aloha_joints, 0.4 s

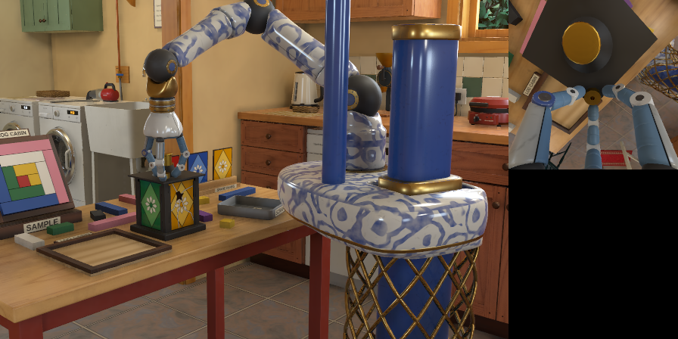R joints -30 50 65 101 -56 68 -96, 214 441 163, 10 -4 -99, -87 -49 -6, 29, tips 0 -22 146, 21 13 147, -19 11 145. Torso joints 573. Base. Camera -1143 913 441, 87 -46 -19, -46 -89 0
[-0.523, 0.880, 1.129, 1.762, -0.970, 1.185, -1.667, 0.21, 0.000, -0.022, 0.146, 0.021, 0.013, 0.147, -0.019, 0.011, 0.145, 0.573, 0.000, 0.000, 0.000]

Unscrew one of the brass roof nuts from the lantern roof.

[-0.610, 0.771, 0.959, 1.761, -0.825, 1.082, -0.849, 0.23, 0.000, -0.024, 0.146, 0.021, 0.013, 0.147, -0.021, 0.012, 0.146, 0.574, 0.000, 0.000, 0.000]
